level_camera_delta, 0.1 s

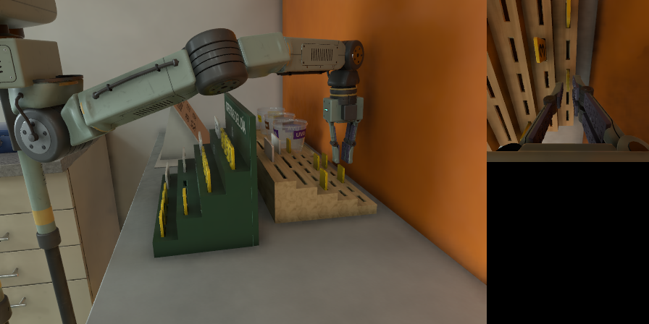R 242 267 882, 2 100 0, 99 -2 14, 16. Base. Camera 359, -1 30 95, 100 4 0

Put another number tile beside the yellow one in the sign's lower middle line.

R500518500500500500500 B500500500
